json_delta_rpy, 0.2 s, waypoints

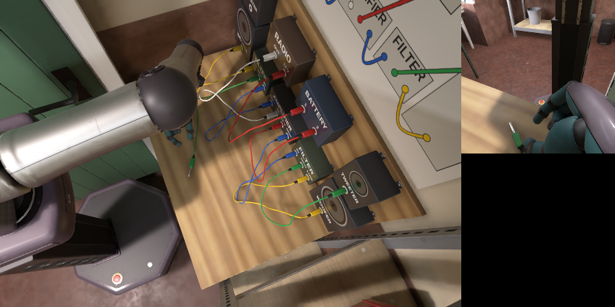R 421 83 94, 10 -64 -76, -99 -16 0, 10, tips 14 29 124, 15 66 125, 7 43 74, -10 40 66, -22 39 60. Base. Camera 404 -233 892, 15 27 -95, 92 -38 4

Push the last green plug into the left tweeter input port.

{"arm": {"position": {"x": 10.2, "y": 11.3, "z": -15.8}, "rotation": {"roll": 0.4, "pitch": 0.0, "yaw": -5.5}, "thumb": {"thumb_x": 0.3, "thumb_y": 0.4, "thumb_z": -0.7}, "index": {"index_x": -0.1, "index_y": -0.4, "index_z": -0.1}, "middle": {"middle_x": 0.0, "middle_y": 0.1, "middle_z": 0.2}, "ring": {"ring_x": 0.0, "ring_y": 0.0, "ring_z": -0.1}, "little": {"little_x": 0.2, "little_y": 0.0, "little_z": 0.1}}, "base": {"forward": 0.1, "left": 0.0, "turn_left": 0.0}}
